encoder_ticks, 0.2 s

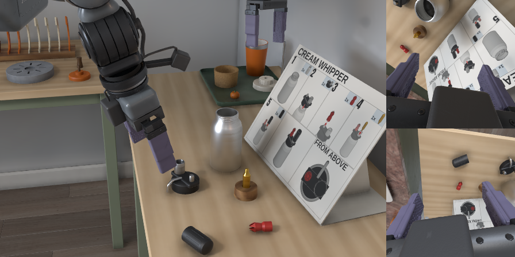R joints 9 105 -15 111 -63 17 -97, 409 -495 1136, 23 19 -95, -51 86 4, 94. L joints 106 -10 -122 35 -74 44 -83, 638 -12 1170, 1 -17 -99, 68 72 -12, 94. Torso joints 606. Base. Camera 496 -1241 1549, -2 89 -45, 100 3 0
2149,3238,1883,3308,1336,2241,939,94,3257,1930,659,2447,1210,2549,1100,94,606,0,0,2048

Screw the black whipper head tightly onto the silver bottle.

2147,3239,1884,3308,1334,2241,939,94,3256,1931,661,2448,1211,2548,1101,94,606,1,2,2049
